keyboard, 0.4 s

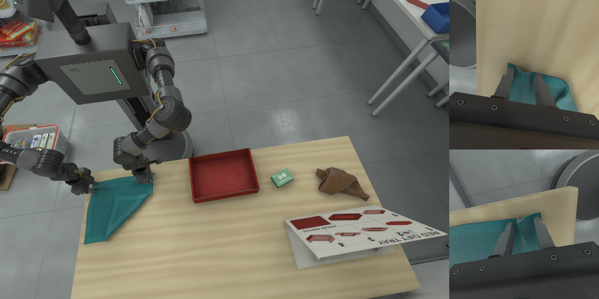R -650 979 301, 1 100 0, -17 1 99, 35. L -384 979 349, 0 100 0, 17 0 -99, 35. Base. Camera 995, -2 89 45, 100 2 0

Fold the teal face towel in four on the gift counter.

R> d1 f1 x8 L> s1 x8
